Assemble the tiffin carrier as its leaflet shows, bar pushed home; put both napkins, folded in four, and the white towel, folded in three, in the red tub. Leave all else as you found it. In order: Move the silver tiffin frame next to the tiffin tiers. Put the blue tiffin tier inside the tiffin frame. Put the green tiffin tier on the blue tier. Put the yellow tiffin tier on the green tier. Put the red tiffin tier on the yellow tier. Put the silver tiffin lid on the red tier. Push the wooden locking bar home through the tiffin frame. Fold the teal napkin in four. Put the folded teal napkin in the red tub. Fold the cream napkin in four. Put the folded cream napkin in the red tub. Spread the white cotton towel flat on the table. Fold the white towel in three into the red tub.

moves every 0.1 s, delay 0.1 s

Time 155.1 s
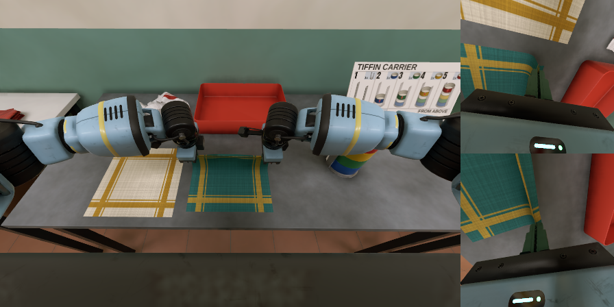C552 R530624342500596528500472596002e599557297 L470624341500596527500473596002e402561294 E500552

R500496476507500500500 L500496477507500500500
R500499476507500500500 L500499477507500500500
R500501476508500500500 L500501476507500500500
R500504477508500500500 L500504476508500500500
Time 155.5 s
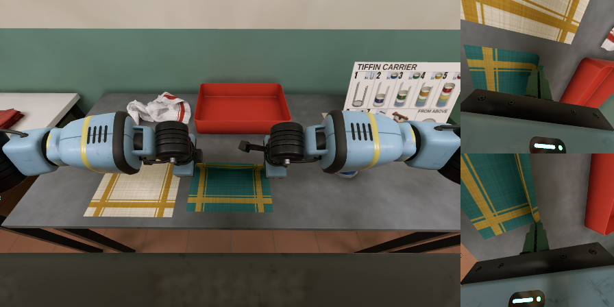C552 R531622331500592539500461592002e604557294 L470623331500592538500462592002e396562291 E500552

R500506477507500500500 L500506478508500500500
R500508479507500500500 L500509479507500500500
R500509481507500500500e500509498 L500509481507500500500
R500508486505500500500e499507499 L500508486505500500500
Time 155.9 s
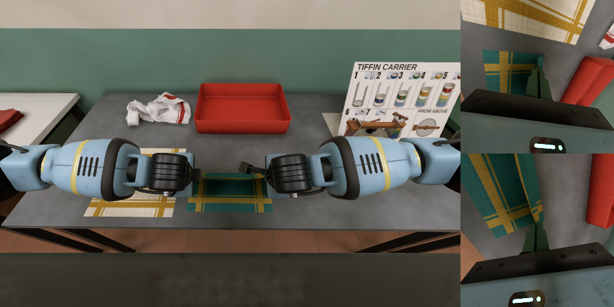C552 R531625321500586550500450586002e606562292 L470626320500587550500450587002e394567288 E500552

R499505491503500500500e499505500 L500505492503500500500
R500503496 L500503497502500500500e500500500
L500501499
hold
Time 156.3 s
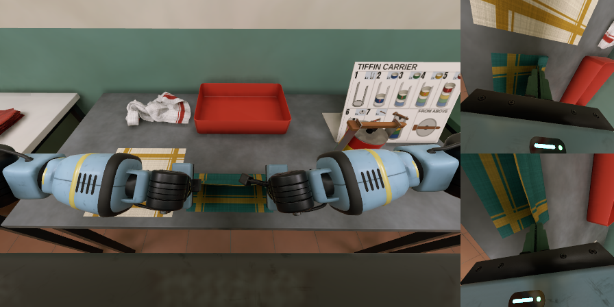C552 R531627318500585553500447585002e605564292 L470627318500585553500447585002e394568288 E500552

R500500500500500500500
hold
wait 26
R500502499501500500500 L500502498501500500500
R500504497502500500500 L500504496502500500500
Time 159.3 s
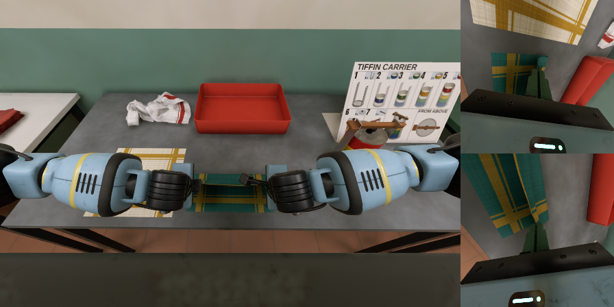C552 R531627319500585553500447585002e605564292 L470627318500585553500447585002e394568288 E500552

R500507494504500500500 L500507494503500500500
R500510492505500500500 L499510492504500500500
R500512491505500500500 L499512491505500500500
R500512492505499500500 L500513491505500500500
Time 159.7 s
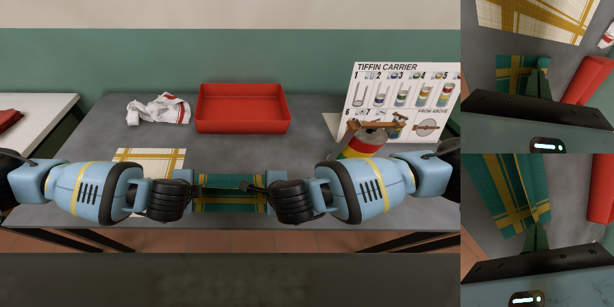C552 R531630316500582557500443582002e605567291 L470630316500583556500444583002e394571287 E500552

R500513493505499500500 L501513493505500500500
R500513495505500500500 L500513494505500500500e506502503
R500510496e495504501 L500510496504500500500e509489511
R500506498502500500500e495496504 L500506499e510484513
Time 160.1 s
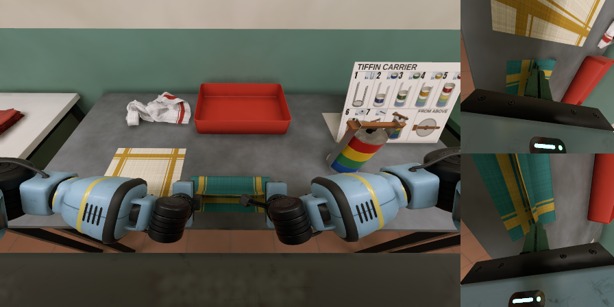C552 R531635313500578563500437578002e604572290 L470636312500578562500438578002e396575287 E500552

R500503500e497496504 L500503500501500500500e507489509
Re499499501 L499501500
hold
L500499500
